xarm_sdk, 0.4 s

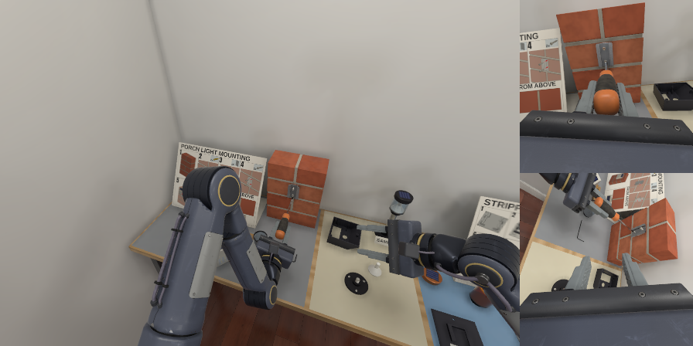R 468 -101 285, 41 70 -58, 68 19 71, 48. L 537 118 165, 100 0 -1, 0 -98 -20, 29. Base. Camera 56 28 747, 76 27 -59, 33 -94 0
right.set_servo_cartesian([467.5, -101.2, 285.5, 129.3, -23.3, 131.3])
right.set_gripper_position(367)
left.set_servo_cartesian([536.7, 118.4, 165.1, -91.7, -78.6, -88.3])
left.set_gripper_position(224)
base.move(0.0, 0.0, 0.0)

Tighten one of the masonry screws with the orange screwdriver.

right.set_servo_cartesian([467.5, -101.2, 285.4, 129.3, -23.3, 131.4])
left.set_servo_cartesian([536.9, 118.6, 165.0, -269.9, -50.0, 90.1])
left.set_gripper_position(0)
base.move(-0.2, 0.0, 0.0)
